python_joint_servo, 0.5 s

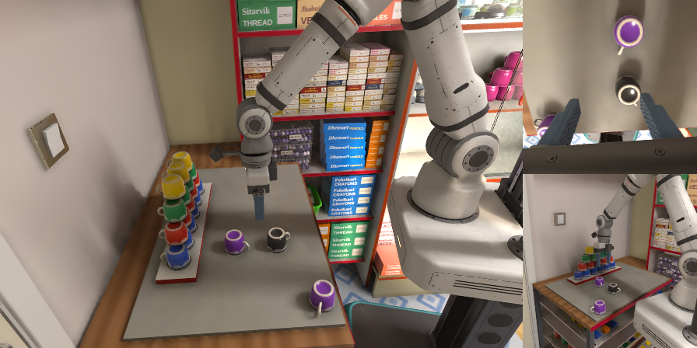R joints -17 24 114 0 42 1, 511 137 989, 0 0 -100, 28 -96 0, 68. Torso joints 539. Base. Camera 366 706 1441, 20 -83 -53, -98 -21 -4
arm.servo_j([-0.296, 0.411, 1.992, -0.002, 0.739, 0.012])
arm.gripper.move(0.068)
torso.move(0.539)
base.move(0.000, 0.000, 0.000)

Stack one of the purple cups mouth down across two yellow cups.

arm.servo_j([-0.521, 0.413, 2.229, 0.012, 0.501, -0.178])
